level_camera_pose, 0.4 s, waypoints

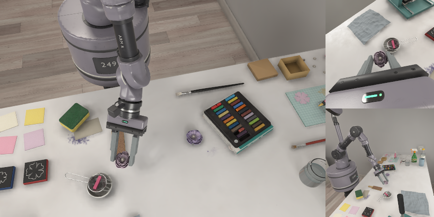R -130 790 341, -17 76 -63, -97 1 26, 47. Camera 887, -1 83 55, 100 1 0
R467698335483576437403501526047

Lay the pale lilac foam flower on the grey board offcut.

R450698353471577443411500545044
